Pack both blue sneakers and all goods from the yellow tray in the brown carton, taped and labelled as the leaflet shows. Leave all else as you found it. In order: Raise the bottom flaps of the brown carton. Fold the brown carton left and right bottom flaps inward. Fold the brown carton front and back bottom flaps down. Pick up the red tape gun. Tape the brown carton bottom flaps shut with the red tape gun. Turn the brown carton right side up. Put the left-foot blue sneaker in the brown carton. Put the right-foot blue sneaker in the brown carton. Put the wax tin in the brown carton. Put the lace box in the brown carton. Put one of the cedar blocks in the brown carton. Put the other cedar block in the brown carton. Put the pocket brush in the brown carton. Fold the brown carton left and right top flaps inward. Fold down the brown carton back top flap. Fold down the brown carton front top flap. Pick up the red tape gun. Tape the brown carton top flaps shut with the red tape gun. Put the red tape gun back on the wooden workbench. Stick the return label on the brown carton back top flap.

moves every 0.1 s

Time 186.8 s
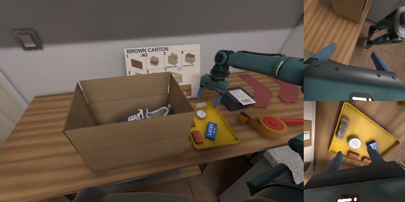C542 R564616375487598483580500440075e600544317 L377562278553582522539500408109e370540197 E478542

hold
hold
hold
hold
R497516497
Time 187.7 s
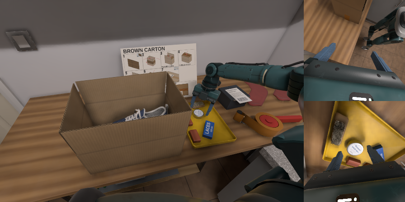C542 R559631374488598483581500441075e597549320 L376562276553582523540500408109e371540196 E477542

R497522496
R498513498
hold
hold
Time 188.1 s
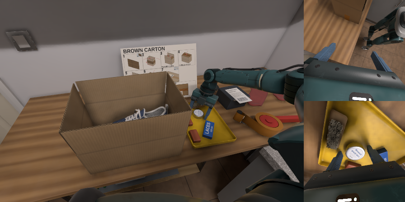C542 R558636373488598483581500441075e596551320 L376562276553582523540500408109e371540196 E477542

R501499500500500500460
R501500500500500500460
R500500500500500500460
R500500500500500500460
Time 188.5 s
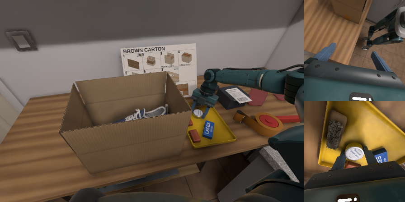C542 R559636373488598483581500441053e596551320 L376562276553582523540500408109e371540196 E477542

R500500500500500500460
R500500500500500500490
R500500500500500500490
R500500500500500500490
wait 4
R501481502e504490498
R502462503500502500500e509483495
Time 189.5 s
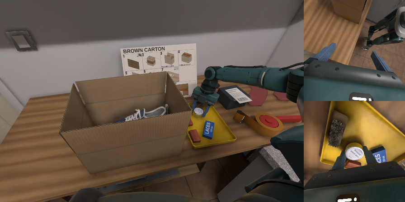C542 R559631373487598484580501440052e597550319 L376562276553582523540500408109e371540196 E477542

R497449497500507500500e515480490
R490446488499512500500e517481488
R485443481499517500500e520482484
R481442477499521501500e518485483
